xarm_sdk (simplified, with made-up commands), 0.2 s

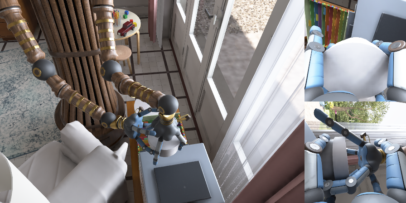R 720 463 578, 48 85 22, 54 -48 69, 179, tips 0 -109 179, 90 0 183, 0 90 182, -107 3 178. L 736 488 497, 0 0 -100, 50 87 0, 136, tips 0 80 179, 130 0 171, 1 -75 178, -115 0 177. Camera 1308 334 1492, -64 10 -76, 13 99 2
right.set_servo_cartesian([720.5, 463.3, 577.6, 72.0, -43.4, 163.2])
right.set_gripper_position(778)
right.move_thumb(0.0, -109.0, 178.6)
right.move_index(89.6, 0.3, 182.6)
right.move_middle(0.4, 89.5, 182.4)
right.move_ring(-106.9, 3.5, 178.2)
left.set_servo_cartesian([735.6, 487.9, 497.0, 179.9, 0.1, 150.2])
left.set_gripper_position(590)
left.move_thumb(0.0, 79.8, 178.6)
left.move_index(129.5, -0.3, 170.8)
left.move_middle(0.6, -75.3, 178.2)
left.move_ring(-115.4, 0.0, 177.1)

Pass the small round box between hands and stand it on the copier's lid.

right.set_servo_cartesian([720.7, 463.4, 578.1, 71.8, -43.5, 163.1])
right.set_gripper_position(709)
right.move_thumb(0.0, -98.0, 181.8)
right.move_index(89.1, 0.1, 182.7)
right.move_middle(0.4, 88.9, 182.5)
right.move_ring(-91.6, -6.9, 181.9)
left.set_servo_cartesian([735.4, 487.8, 496.6, 179.8, 0.2, 150.4])
left.set_gripper_position(524)
left.move_thumb(0.0, 70.8, 178.6)
left.move_index(130.5, -0.3, 169.8)
left.move_middle(0.2, -61.4, 178.4)
left.move_ring(-115.1, 0.0, 177.2)
